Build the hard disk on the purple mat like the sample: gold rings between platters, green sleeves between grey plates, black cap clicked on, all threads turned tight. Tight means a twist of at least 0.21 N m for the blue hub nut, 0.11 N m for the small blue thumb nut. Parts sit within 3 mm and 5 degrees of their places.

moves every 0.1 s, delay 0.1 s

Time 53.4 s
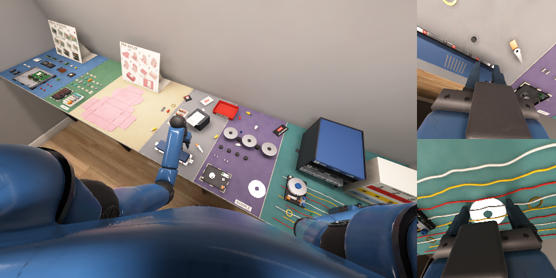C558 R666703259500600500586500449091e587647244 L463690355500600500599500484030e451650278

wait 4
R500499500500500500460
R500499500500500500460
R500500500500500500460
hold
R500500500500500499460
R500499500500500499463
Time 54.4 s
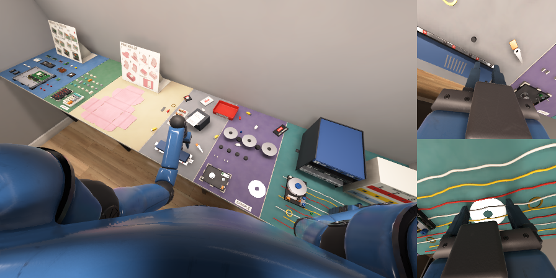C558 R666703259500600500586500449069e587647244 L463690355500600500599500484030e451650278

hold
hold
hold
R500500499
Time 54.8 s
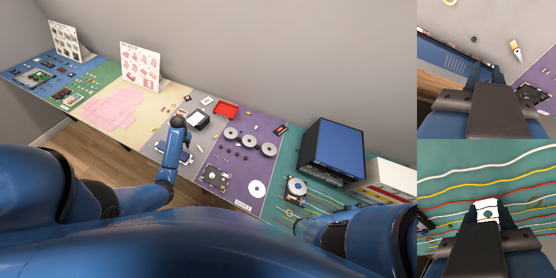C558 R666702259501600500586500449040e587647244 L463690355500600500599500484030e451650278

R500500499500500500540
R500500500500500500540
R500500500500500500540
R500500500500500500540
R500500500500500500540
